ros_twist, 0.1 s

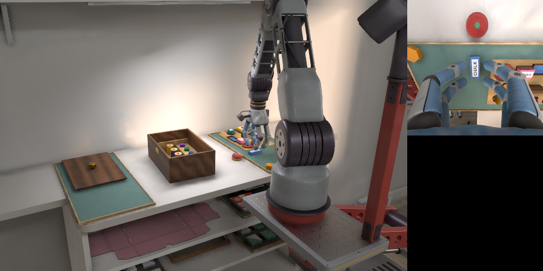R 133 -436 50, 0 0 -100, 5 -100 0, 32, tips 19 -24 146, 18 24 147, -18 24 146, -18 -24 146. Base. Camera 953 686 601, -43 -83 -35, -89 46 0

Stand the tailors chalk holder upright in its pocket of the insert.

twist: {linear: {x: 0.009, y: -0.004, z: -0.060}, angular: {x: 0.00, y: 0.00, z: 0.00}}
gripper: {position: 0.032}
thumb: {thumb_x: 0.000, thumb_y: 0.000, thumb_z: 0.000}
index: {index_x: 0.000, index_y: 0.000, index_z: 0.000}
middle: {middle_x: 0.000, middle_y: 0.000, middle_z: 0.000}
ring: {ring_x: 0.000, ring_y: 0.000, ring_z: 0.000}
cmd_vel: {linear: {x: 0.000, y: 0.000}, angular: {z: 0.00}}
